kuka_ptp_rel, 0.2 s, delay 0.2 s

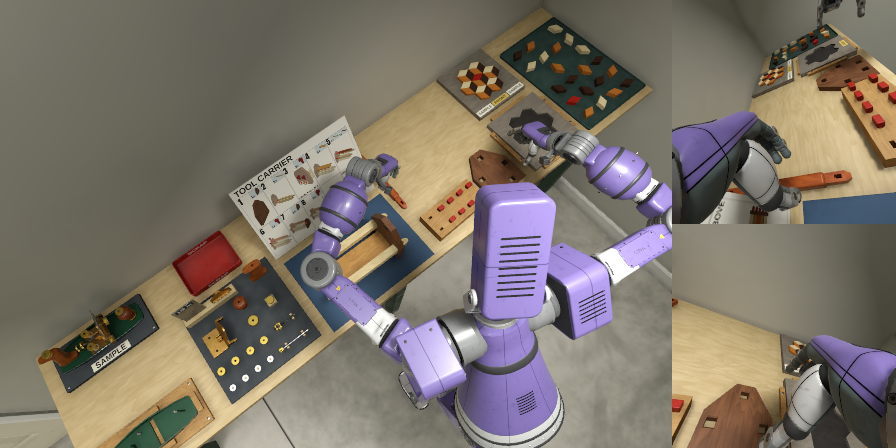R joints 75 94 -40 116 77 -51 37, 496 -384 172, 16 14 -98, 99 -9 15, 61, tips 15 -5 124, 15 99 125, 6 44 74, -10 40 66. L joints 114 30 -78 83 91 -63 -5, 588 13 132, -7 -3 -100, -54 84 1, 40, tips 15 -19 124, 23 -74 125, 7 -75 125, -10 -40 66. Torso joints 387. Base. Camera 53 330 1349, 36 -8 -93, -41 -91 -8

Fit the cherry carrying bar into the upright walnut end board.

R: PTP_REL {A1 -0.02, A2 0.14, A3 -0.05, A4 0.02, A5 0.10, A6 0.14, A7 -0.04}
R: GRIP(60.8)
L: PTP_REL {A1 0.03, A2 0.00, A3 -0.01, A4 0.10, A5 -0.05, A6 0.00, A7 0.11}
L: GRIP(40.4)
SET_base({forward 3.8, left -9.2, turn_left -0.69})
